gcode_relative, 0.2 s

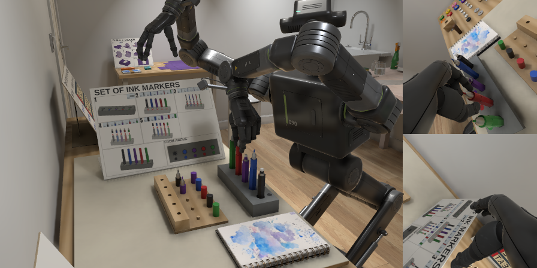R 449 -340 373, 0 0 -100, 100 0 0, 96, tips 15 -12 123, 21 106 124, 4 106 125, -13 107 122, -28 104 102. L 386 -9 140, 1 -1 -100, -34 -94 0, 12, tips 15 -28 125, 15 -66 125, 6 -44 74, -10 -40 66, -22 -39 60. Base. Camera 1026 709 536, -54 -77 -35, -81 58 -2

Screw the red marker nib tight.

T1 G91 G1 X1.0 Y0.5 Z-0.3
T2 G91 G1 X-0.1 Y1.1 Z-0.7 A0.0 B0.3 C14.7 S11.3
T2 M100 (thumb) 0.1 -1.9 0.0
T2 M100 (index) 0.1 1.5 0.0
